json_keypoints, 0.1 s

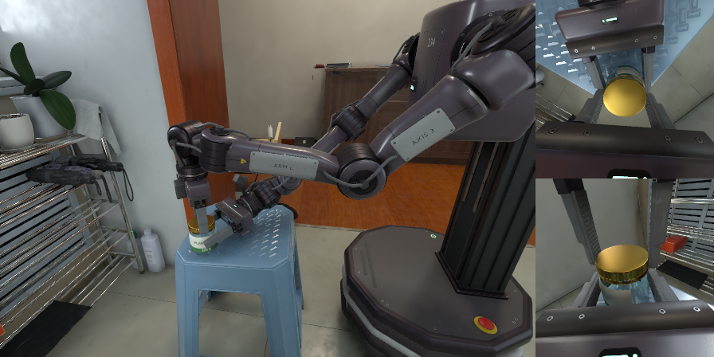R 640 246 500, 64 74 -21, 75 -66 0, 66. L 639 245 542, 1 0 -100, -57 82 -1, 60. Camera 363 742 901, 19 -89 -42, -98 -20 -3
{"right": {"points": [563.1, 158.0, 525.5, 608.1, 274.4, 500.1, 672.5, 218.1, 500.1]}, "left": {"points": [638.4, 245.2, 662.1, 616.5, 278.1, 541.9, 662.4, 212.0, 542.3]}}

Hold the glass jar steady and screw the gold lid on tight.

{"right": {"points": [565.9, 156.2, 524.2, 599.4, 280.8, 499.6, 681.8, 213.1, 499.7]}, "left": {"points": [637.1, 246.2, 658.8, 608.8, 286.6, 538.6, 665.1, 204.6, 539.0]}}
